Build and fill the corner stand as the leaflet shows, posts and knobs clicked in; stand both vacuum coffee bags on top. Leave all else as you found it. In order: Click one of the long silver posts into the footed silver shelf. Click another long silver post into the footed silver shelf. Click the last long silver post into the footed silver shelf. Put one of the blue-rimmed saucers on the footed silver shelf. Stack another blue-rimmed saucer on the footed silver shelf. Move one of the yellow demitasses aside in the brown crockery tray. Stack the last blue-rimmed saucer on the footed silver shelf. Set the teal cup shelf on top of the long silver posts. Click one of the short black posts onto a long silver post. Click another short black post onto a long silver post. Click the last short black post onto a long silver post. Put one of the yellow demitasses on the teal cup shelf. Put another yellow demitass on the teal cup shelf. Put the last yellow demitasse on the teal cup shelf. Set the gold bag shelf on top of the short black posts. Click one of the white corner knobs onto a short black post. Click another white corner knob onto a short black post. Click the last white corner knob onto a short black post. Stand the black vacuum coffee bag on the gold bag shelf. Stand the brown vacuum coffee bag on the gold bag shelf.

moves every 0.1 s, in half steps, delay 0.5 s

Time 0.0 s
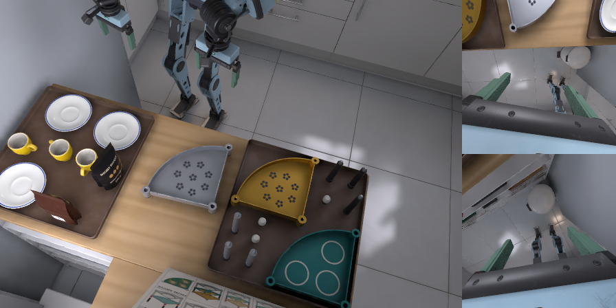C561 R415740488499600499416500555110e396632541 L499711429499600500416499554110e557633474

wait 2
L503498498
L510496497500498500500
L516494495497496499500
L520492495497494499500
L526488493497494499500
L533488492495494499500e520492514
L537486492495492499500e522490517
L541486491496490500500e527494518
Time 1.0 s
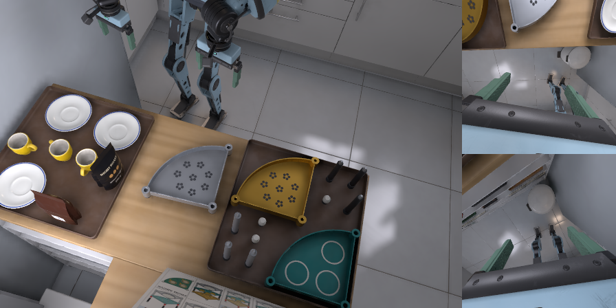C561 R415740488499600499416500555110e396632541 L500711428499600500416500554110e558633474

L546484491496488500500e530496519
L551490495495488499500e535502519
L551486495495488499500e538504521
L553484496496486500500e538502528
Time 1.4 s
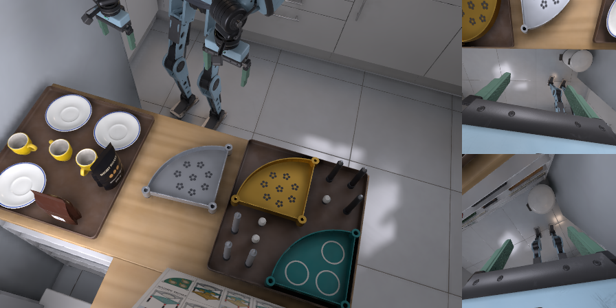C561 R415740488499600499416500555110e396631541 L507708426500600496413502550110e562632477

L556490499497486502500e541506529
L555498502497486502500e542514526
L551500504497486502500e542518526
L548498506496486505500e541516529
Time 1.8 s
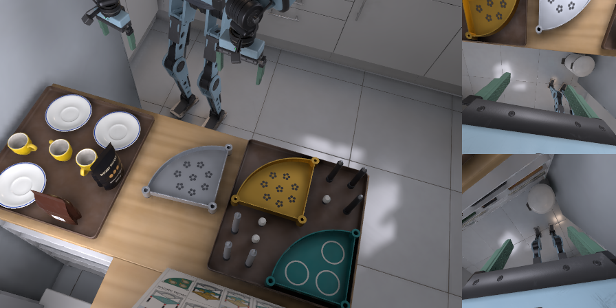C561 R415740488500600500416500555110e396632541 L517705425501600493409504542110e569631481

L546506510498488504500e539524526
L539512511500488504500e538530524
L532516511499488505500e534532522
L525516511500490507500e534536522
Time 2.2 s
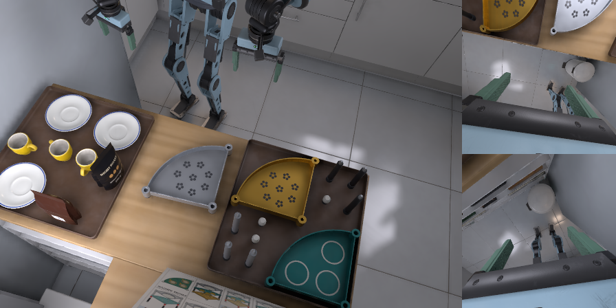C561 R415740488500600500416500555110e396632541 L528704425500599490405503532110e577633486

L517522513500492507500e531546516
L508524514500494507500e527548514
L498528515502494508500e519546508
L487526513502496508500e514546503
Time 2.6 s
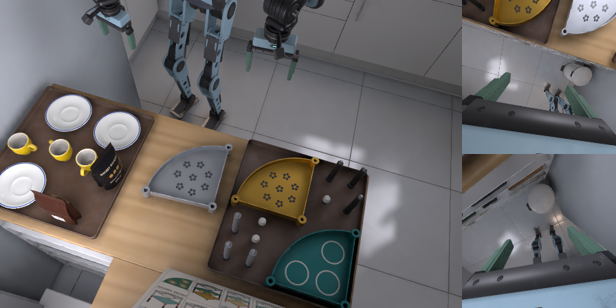C561 R415740488500600499416500555110e396632541 L538705427497599488403500523110e586639492

L478528511501500509500e509552499
L470522509500502507500e504552495
L461522509500504507500e497548488
L453520507500504507500e495544484
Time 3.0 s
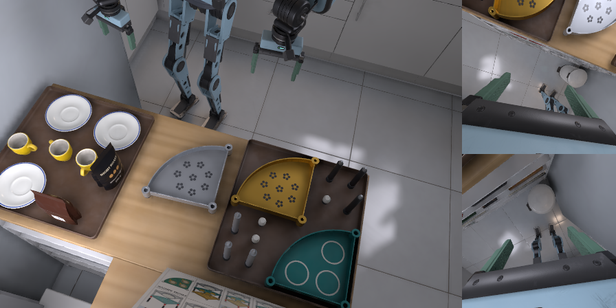C561 R415740488499600499416500555110e396632541 L541709429492599487402494517110e593648496

L448514506497506507500e490544483
L441514507497508507500e485546479
L438502505496510505500e478538476
L436500506496510505500e476528472
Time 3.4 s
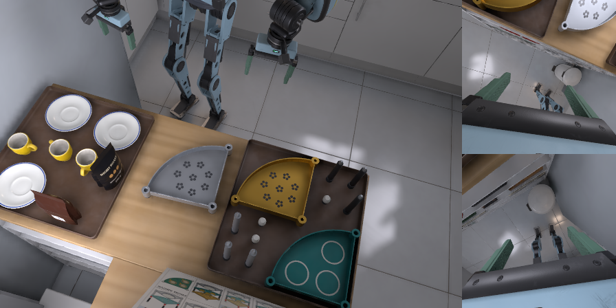C561 R415740488499600499416500555110e396632541 L536715432486598488402488517110e595658496

L430492505493512504500e472520470
L429488503492514502500e470516469
L433488505491512501500e471514471
L438484505491512501500e468508470
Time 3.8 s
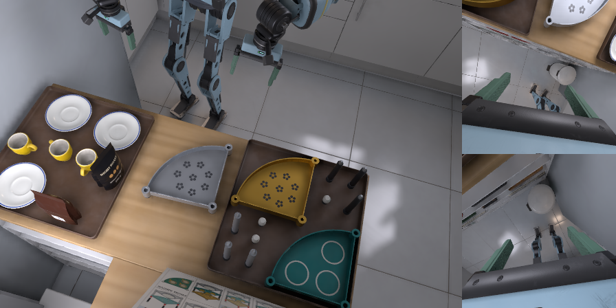C561 R415740488499600499416500555110e396632541 L524718433481597487404484522110e593668492

L440482506491512501500e468504470
L442476505488512500500e469498472
L448478506487512498500e468496475
L450476507489512497500e469492476
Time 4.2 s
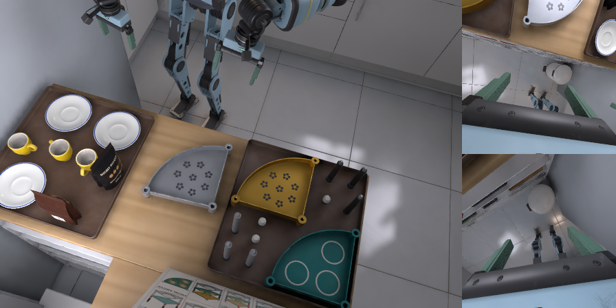C561 R415739488499600499416500555110e396631541 L510716434478596484406483531110e587673486

L455476506489510497500e470488478
L459478506489508497500e473488479
L464476503489508497500e475486482
L467478503490508499500e477486486
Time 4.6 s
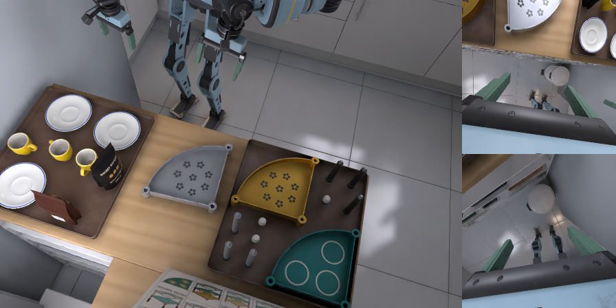C561 R415740488499600499416500555110e396632541 L498712435476595479409486540110e580674480

L472476503490506499500e481484488
L477484505492506498500e481486488
L480486505493506497500e485488490
L483484503493504497500e486488492
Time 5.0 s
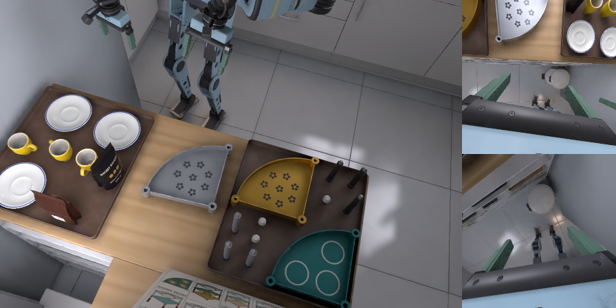C561 R415740488499600500416500555110e396632541 L488707437477593473412492548110e574672475

L488486503495502499500e490490495
L491494501495502499500e492494495
L493494500e496494498
hold
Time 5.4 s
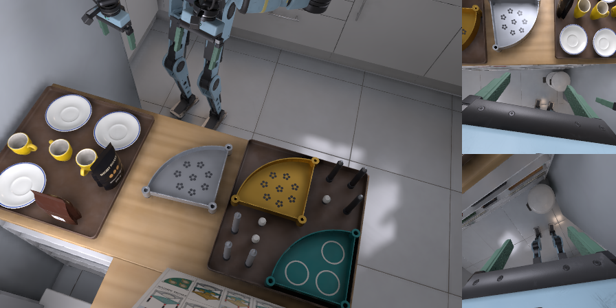C561 R415740488499600500416500555110e396632541 L483703437477592468415497552110e569669472

hold
hold
hold
hold
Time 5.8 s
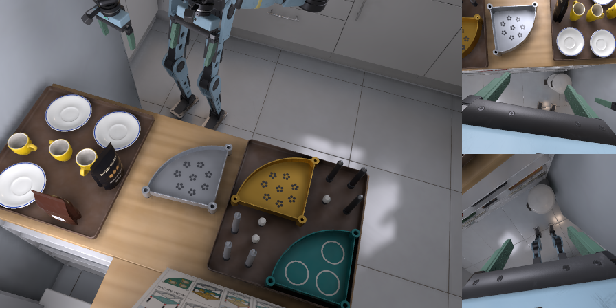C561 R415740488499600499416500555110e396632541 L480701438477591464416500554110e567666470

hold
B501502501
B503506502
B506510502
B508513503
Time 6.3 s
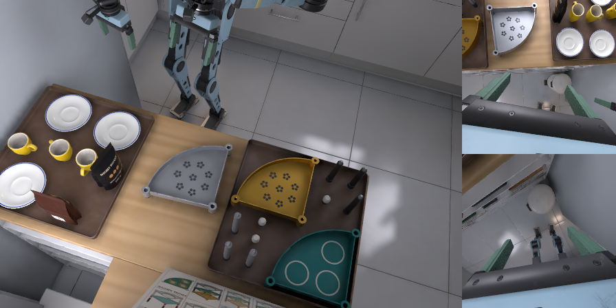C561 R415740488499600499416500555110e396632541 L480700438477591464416500554110e567666470

L501502497 B509515504
B510518505
B512522506
B514525507
B516527508
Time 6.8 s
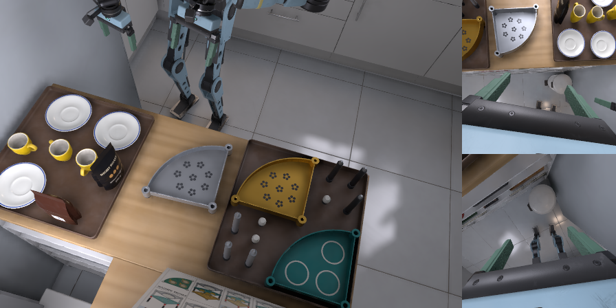C561 R416739486499600499416500554110e398632539 L481700436477591464416500554110e568666468

B517529508
B518531508
B519533509
B521536510
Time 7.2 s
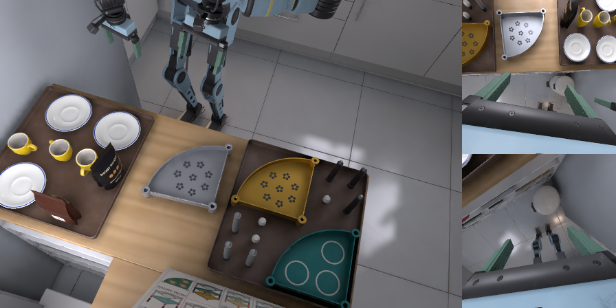C561 R421739477500600499415500553110e402632530 L487700428478591464415500552110e574666462

B522537510
B522538510
B522539511
B522539511
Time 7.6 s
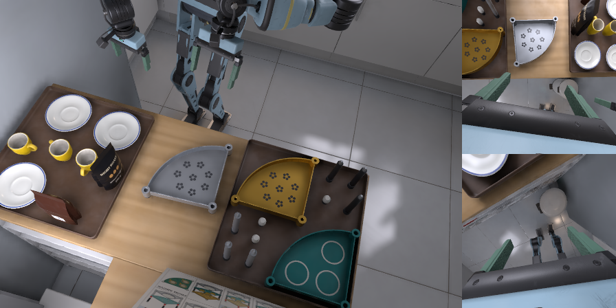C561 R430740463499600499414500551110e410632515 L497701416479591463414500550110e583666452

B522539511
B523540511
B523540511
B523539511
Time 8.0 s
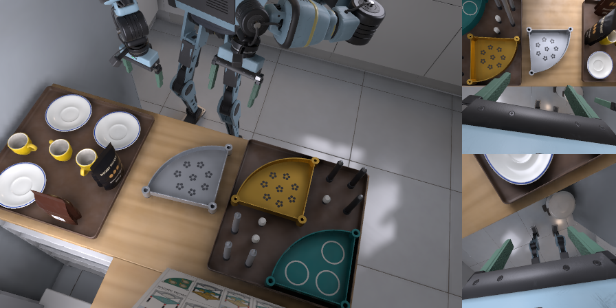C561 R442740445499600499412500548110e421632497 L511701400480591463412500548110e595666439

B522538510
B522538510
B521537510
B520535510
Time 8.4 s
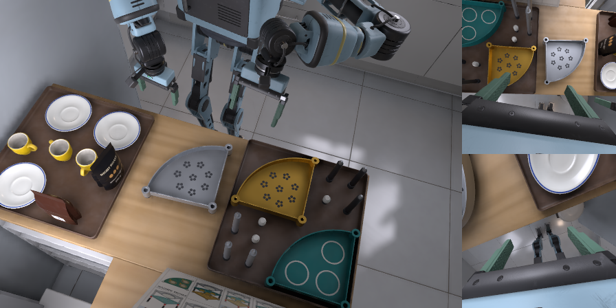C561 R456740427499600499411500545110e432632478 L526700384481591462411500545110e609666425

B518533509
B517530508
B516528508
B515526507
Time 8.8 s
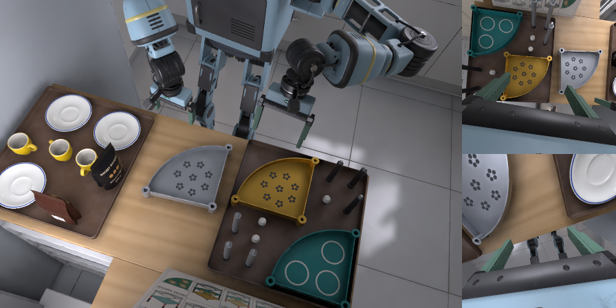C561 R470740410499600499410500543110e444632460 L541700369482591462409500542110e623666413

B514523507
B512520506
B510517505
B508514503
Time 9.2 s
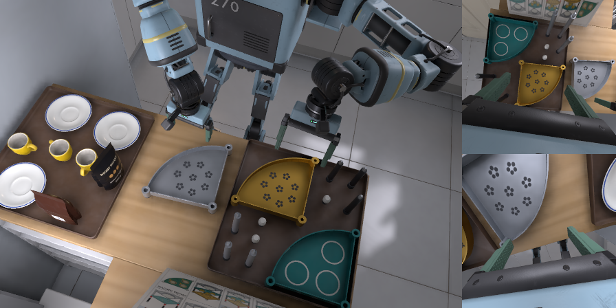C561 R482740395499600499408500540110e455632444 L554701356483591461408500539110e635666402

B506511503
B504508502
B502504501
hold
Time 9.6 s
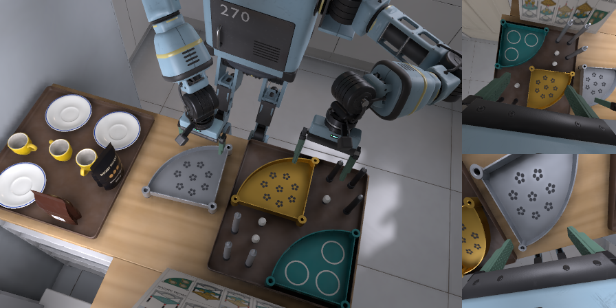C561 R491740384499600499408500538110e463632433 L564701347484591461407500537110e644666395

hold
hold
hold
hold
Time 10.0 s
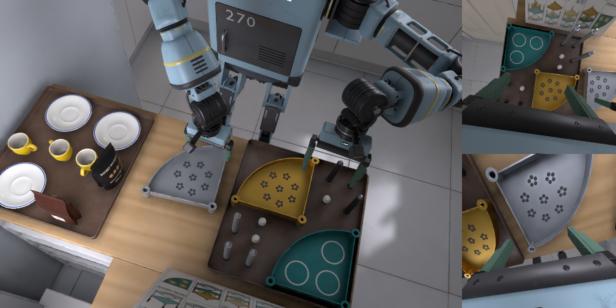C561 R496740379499600499407500537110e467632428 L569701343484591461407500537110e648666391

R478492497499492509460e494496502 L474518492495506504460
R454486497499484520460e489494504 L445538488489512506460
R438484499501480525460e485494505 L424556483488516507460
R433486503500478530460e483496506 L414560480486516509500
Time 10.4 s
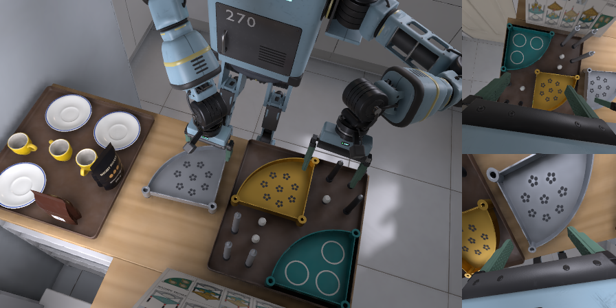C561 R495740380500600499407500537110e468632428 L569700343485591461407500537110e648666391

R432494512500478530460e481496507 L411562479484518510500
R437502525500476530460e481496505 L412562481484518510500
R437512538501476532470e481498505 L412564481484518510460
R441518547499476532500e482500504 L412562481484518510460
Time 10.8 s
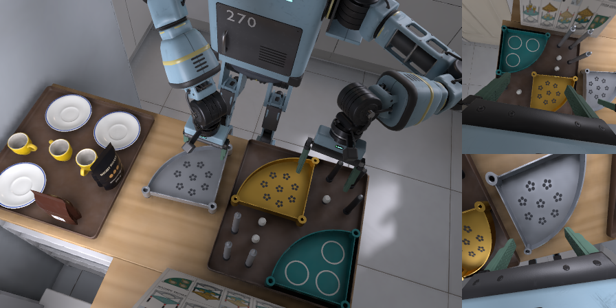C561 R491738379493600499405494532092e466631429 L564705342481589458409499540110e646668389

R441520555498478530500e476504504 L412560481483520511462
R444528563500476530500e465522498 L413564483484518510500
R444530563500476530500e458534496 L427554486486516507500
R445526560498476530500e454542497 L445536488489512506500
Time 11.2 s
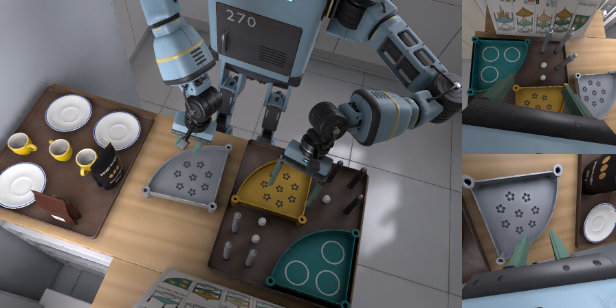C561 R477737382472596496405473516034e462630430 L545718337470583453414498552089e636675383

R446526562499476532500e452554496 L469518492493506505500
R447528564501476532500e448566498
R448528561500476530500e451572499 L500502500
R449526559498476530500e444580505
